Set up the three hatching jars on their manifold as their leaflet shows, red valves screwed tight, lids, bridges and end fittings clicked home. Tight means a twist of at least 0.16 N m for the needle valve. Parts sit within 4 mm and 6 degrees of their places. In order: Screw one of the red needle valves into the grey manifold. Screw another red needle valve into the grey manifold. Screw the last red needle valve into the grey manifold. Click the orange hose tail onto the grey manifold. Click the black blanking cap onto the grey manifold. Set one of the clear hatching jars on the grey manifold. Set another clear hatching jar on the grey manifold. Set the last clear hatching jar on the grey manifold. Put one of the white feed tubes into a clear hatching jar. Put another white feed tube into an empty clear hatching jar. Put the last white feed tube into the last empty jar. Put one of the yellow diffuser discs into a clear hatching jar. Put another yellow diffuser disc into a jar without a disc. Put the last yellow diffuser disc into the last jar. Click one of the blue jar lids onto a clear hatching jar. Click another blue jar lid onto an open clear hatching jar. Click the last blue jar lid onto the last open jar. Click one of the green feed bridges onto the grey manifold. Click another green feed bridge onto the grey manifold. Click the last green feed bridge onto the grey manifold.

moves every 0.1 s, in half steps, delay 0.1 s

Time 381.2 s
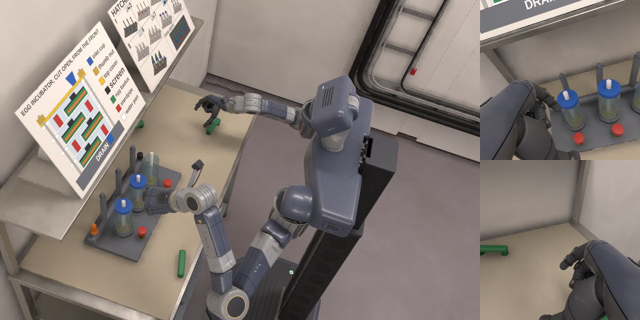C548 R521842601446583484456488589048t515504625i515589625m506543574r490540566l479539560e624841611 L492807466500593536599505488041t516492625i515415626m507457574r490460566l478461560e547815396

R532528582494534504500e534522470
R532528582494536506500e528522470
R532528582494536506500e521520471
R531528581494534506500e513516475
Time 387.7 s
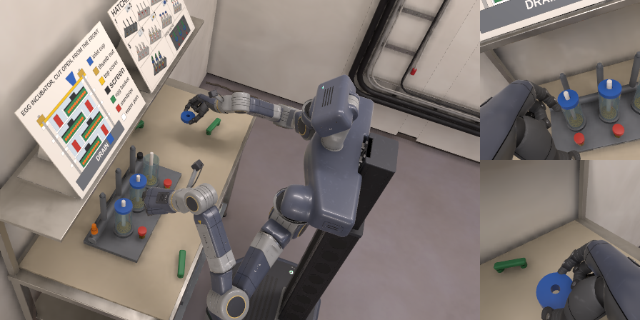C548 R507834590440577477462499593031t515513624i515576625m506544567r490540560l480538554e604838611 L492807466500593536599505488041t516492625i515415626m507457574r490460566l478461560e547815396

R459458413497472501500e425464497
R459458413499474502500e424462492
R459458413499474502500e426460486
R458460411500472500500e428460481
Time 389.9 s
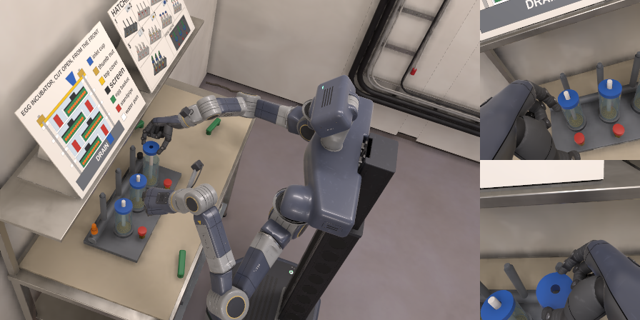C548 R479816531465576445415499553031t515513624i515576625m506544567r490540560l480538554e563818598 L492807466500593536599505488041t516492625i515415626m507457574r490460566l478461560e547815396

R506504500502500501500
R509510499
R508512501
R504508501
R502508501
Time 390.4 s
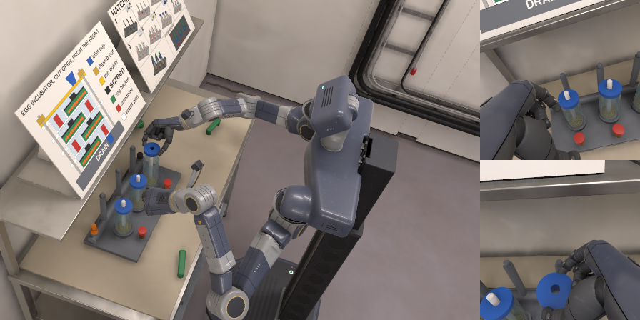C548 R480818530465576446415498553031t515513624i515576625m506544567r490540560l480538554e563819598 L492807466500593536599505488041t516492625i515415626m507457574r490460566l478461560e547815396

R502508501
R504508501
R503508503
hold
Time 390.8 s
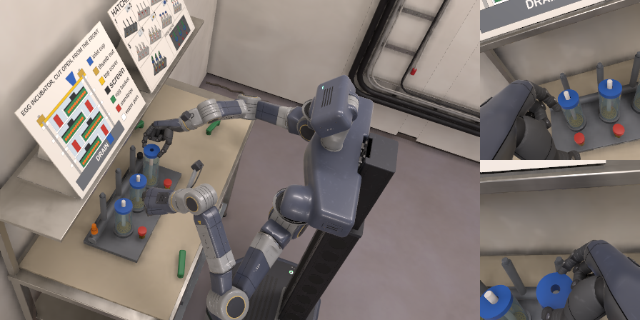C548 R480820530465576446415498553031t515513624i515576625m506544567r490540560l480538554e564821598 L492807466500593536599505488041t516492625i515415626m507457574r490460566l478461560e547815396

hold
hold
R504512501501500503500
R504524501502500505500e513514505
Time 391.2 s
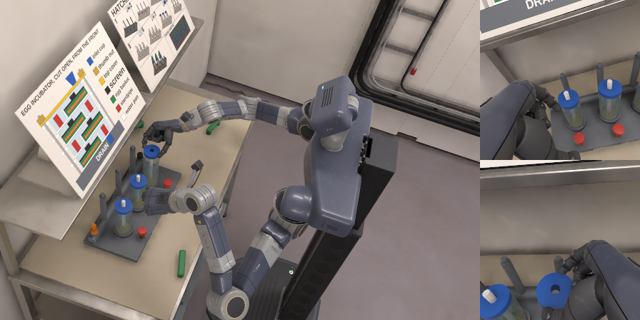C548 R480821531465576446415498553031t515513624i515576625m506544567r490540560l480538554e564821598 L492807466500593536599505488041t516492625i515415626m507457574r490460566l478461560e547815396

R504526501503500510500
R504522499502500511500
R504518499502500507500
R504512501
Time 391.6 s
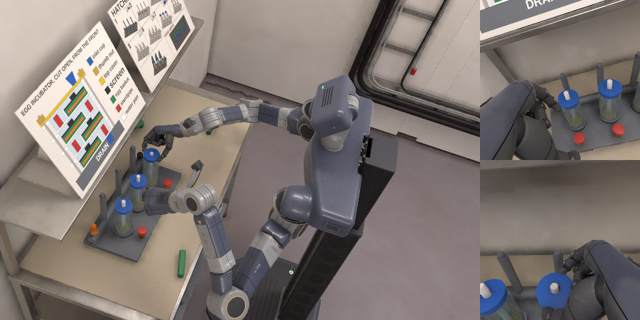C548 R480826531461575447415492552031t515513624i515576625m506544567r490540560l480538554e568825598 L492807466500593536599505488041t516492625i515415626m507457574r490460566l478461560e547815396

R504506501
R506504500499500497500
R504504499498500495500
R502502501496500492500
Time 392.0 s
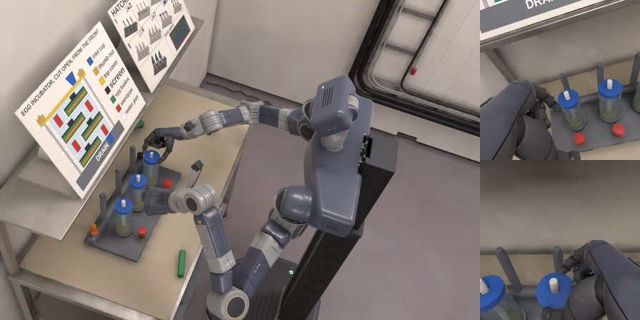C548 R480828530460575447415492553031t515513624i515576625m506544567r490540560l480538554e569827598 L492807466500593536599505488041t516492625i515415626m507457574r490460566l478461560e547815396

R499502502497500490500
R499502504499500491500
R501502503
hold
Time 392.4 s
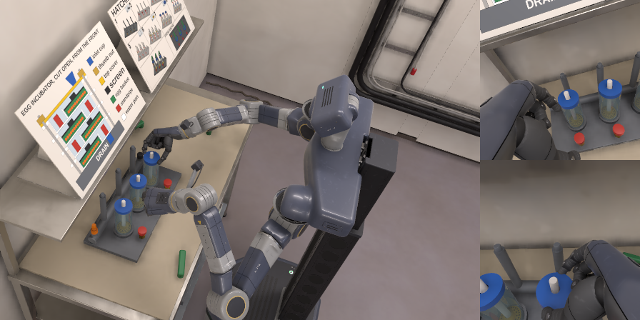C548 R480829530465577446415499553031t515513624i515576625m506544567r490540560l480538554e567826598 L492807466500593536599505488041t516492625i515415626m507457574r490460566l478461560e547815396

hold
R502502501t500508499i501492499m500500507r500501506l499501505
R502504501t501525495i502478495m500500505r500501504l499501503
R502506501t503540489i505464488m500500501r500501500l500502500
R502508501500498500500t504546485i506459484m500500497l501501497
